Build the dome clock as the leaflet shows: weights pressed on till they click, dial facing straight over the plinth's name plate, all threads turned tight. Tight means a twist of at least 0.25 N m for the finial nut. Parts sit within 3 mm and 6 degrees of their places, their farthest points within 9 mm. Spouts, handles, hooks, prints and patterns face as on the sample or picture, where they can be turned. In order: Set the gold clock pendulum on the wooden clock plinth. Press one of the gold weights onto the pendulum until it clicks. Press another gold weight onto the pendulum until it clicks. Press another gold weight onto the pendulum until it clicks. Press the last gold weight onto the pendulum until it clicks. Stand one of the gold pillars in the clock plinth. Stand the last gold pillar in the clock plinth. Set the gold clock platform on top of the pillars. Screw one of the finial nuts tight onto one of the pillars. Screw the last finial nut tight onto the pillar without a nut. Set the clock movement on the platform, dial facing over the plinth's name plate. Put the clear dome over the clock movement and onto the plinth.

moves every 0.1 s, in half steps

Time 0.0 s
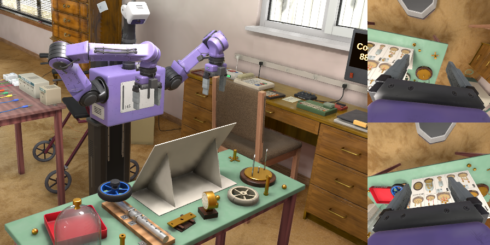C520 R471639674500600500574500567094e387591669 L542637732500600500574500567094e542594815

L500500500500500500460
L504506500500498500460
L508516499500496500460e512512499
L520538495500490500469e524528496
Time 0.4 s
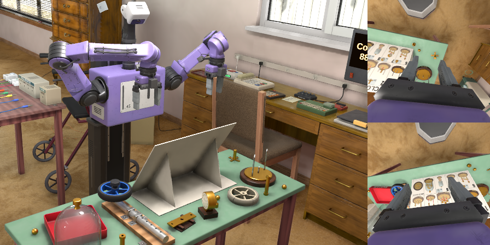C520 R471639674500600500574500567094e387591669 L542639732500600500573500568037e543594815

L535562490500484500500e532538494
L549584487500478500500
L559600486500474500500
L561610484500472500500
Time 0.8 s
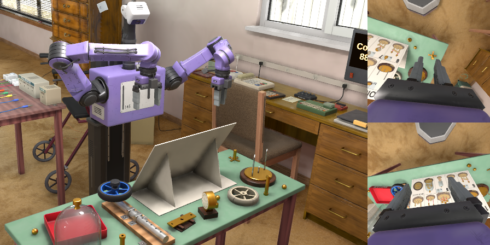C520 R471639674500600500574500567094e387591669 L551653729500600500564500577030e548601813

L563614484500472500500
L565614484500472500500e525534480
L565614484498470498500e524534478
L565614484498470498500e522534473
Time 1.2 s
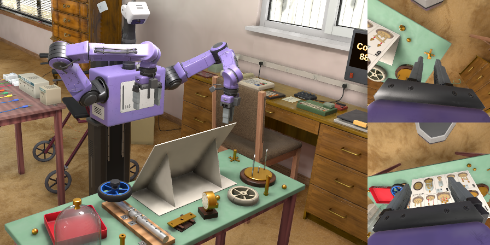C520 R471639674500600500574500567094e387591669 L562673727500600500550500587030e553607810

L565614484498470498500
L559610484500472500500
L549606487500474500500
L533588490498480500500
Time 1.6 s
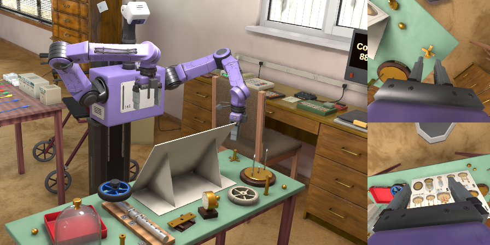C520 R471640674500600500574500567094e387591669 L571691724499600501535499594030e557613804

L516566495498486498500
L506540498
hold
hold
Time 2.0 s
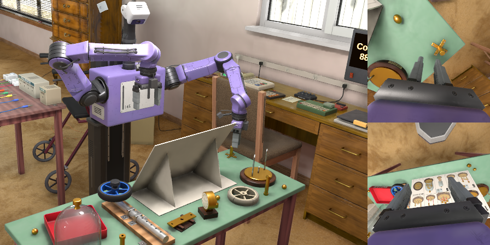C520 R471639674500600500574500567094e387591669 L572698724500600500531500595030e558617802

hold
L500500502
L495498512
L490498525
L483500549
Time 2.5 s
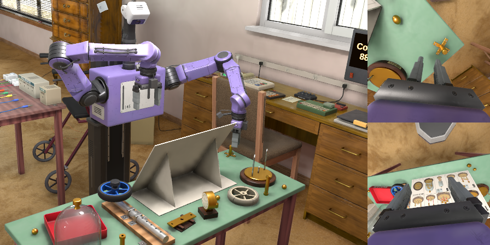C520 R471640674500600500574500567094e387591669 L572698725500600500531500595030e558617804

L480504565
L482522559
L487542539
L493552520
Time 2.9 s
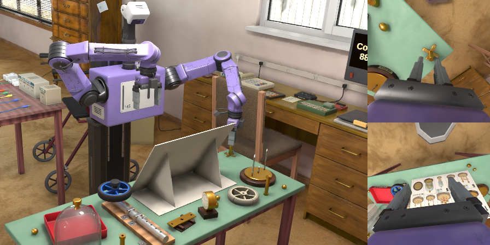C520 R471639675500600500574500567094e387591669 L569701735500600499531500595030e558619814

L498546506
L500530502
L500514500
hold
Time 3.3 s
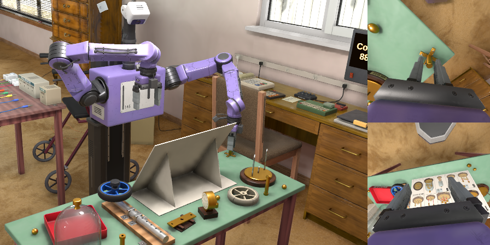C520 R471640674500600500574500567094e387591669 L569707736500600500531500595030e559621813

hold
hold
L500498500500500500470
hold
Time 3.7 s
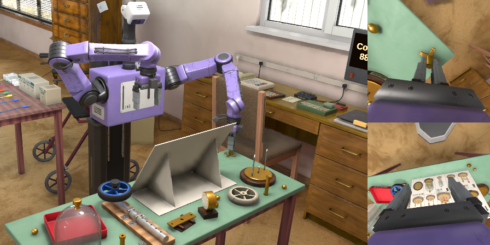C520 R471639674500600500574500567094e387591669 L569707736500600500531500595014e559621813

hold
L500500500
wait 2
R500496500 L500496500
R500488500e500490500 L500488500e500490500
R500476500e500476500 L500476500e500478500
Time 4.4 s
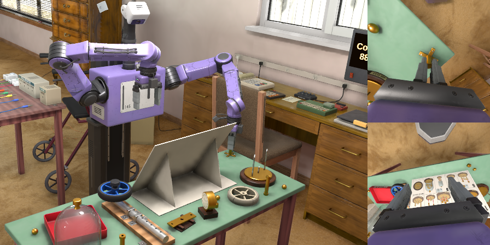C520 R471639674500600500574500567094e387591669 L569707736500600500531500595014e559621813

R498464500e500462500 L500462500e500462500
R498452502e500452500 L498450500e500454500
R498440502e500446502 L498438500e500446502
R500436500e500444502 L500436500e500444502
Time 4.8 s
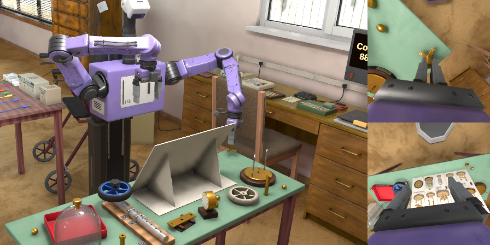C520 R471631674500600500574500567094e387584669 L569699736500600500531500595014e559614813

R500440500e500444502 L500440500e500444502
R500442500e500444502 L500442500e500444500
R500444500e500446500 L500444500e500444500
R500448500e500446500 L500446500e500446500
